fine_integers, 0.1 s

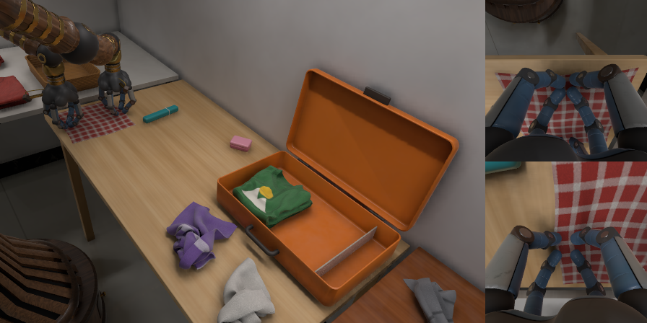R 596 277 16, 0 0 -100, -71 70 0, 29, tips 0 -25 177, 24 0 177, 0 24 176, -25 0 177. L 385 274 14, 0 0 -100, -71 70 0, 17, tips 0 21 174, 15 0 172, 0 -15 172, -15 0 172. Base. Camera 100 -1089 850, 53 59 -61, 78 -62 8
59640,27710,1605,-12076,28969,-4,2913,0,-2465,17665,2420,-11,17653,37,2408,17649,-2474,-21,17666,38463,27377,1359,12171,-28952,11,1682,0,2137,17391,1473,-14,17179,-15,-1505,17193,-1475,24,17189,0,0,0

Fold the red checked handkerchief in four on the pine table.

59676,27618,1280,-12074,28978,-7,608,0,-1365,17165,620,-11,16753,37,608,16749,-674,-21,16766,38485,27355,1265,12169,-28950,23,0,0,937,16791,-227,-14,16179,-15,195,16193,225,24,16189,4,-14,0
